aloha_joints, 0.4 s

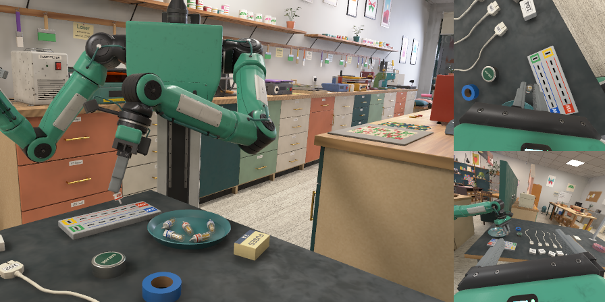R joints 12 31 39 117 -84 81 -55, 515 -429 328, 72 69 -7, 67 -65 36, 110. L joints 57 3 -50 76 -140 90 -31, 704 -58 100, 29 -22 -93, -95 -17 -25, 15. Torso joints 583. Camera 1452 142 351, -97 4 -22, 3 100 5
[0.992, 0.055, -0.879, 1.324, -2.440, 1.573, -0.540, 0.14, 0.206, 0.540, 0.682, 2.045, -1.458, 1.411, -0.967, 1.00, 0.583]

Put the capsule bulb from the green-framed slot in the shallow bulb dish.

[1.045, 0.121, -0.986, 1.380, -2.419, 1.672, -0.728, 0.11, 0.206, 0.540, 0.682, 2.045, -1.458, 1.411, -0.967, 1.00, 0.583]
